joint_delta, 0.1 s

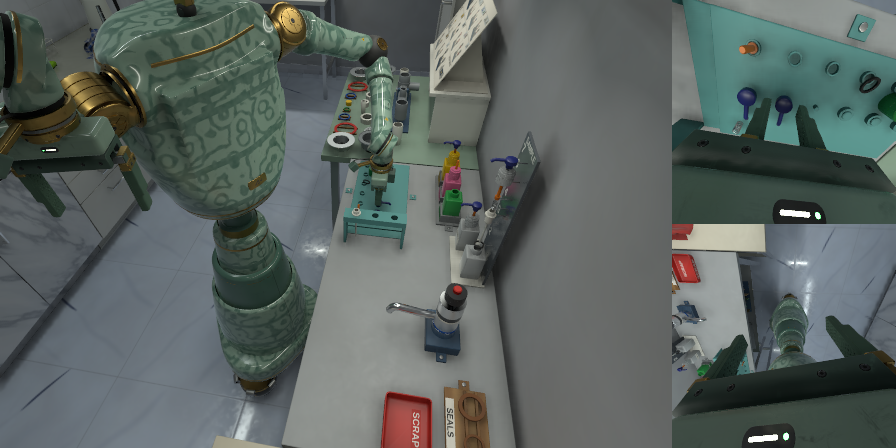R joints 158 78 -118 124 -118 147 -144, 279 -361 522, 0 0 -100, -72 -69 -1, 110. L joints 39 67 -82 109 71 -69 -80, 297 348 39, 1 1 -100, -49 87 0, 36. Torso joints 457. Base. Camera 782 -453 880, -44 53 -72, 78 63 -1

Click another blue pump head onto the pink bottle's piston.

L493489498482491512493500
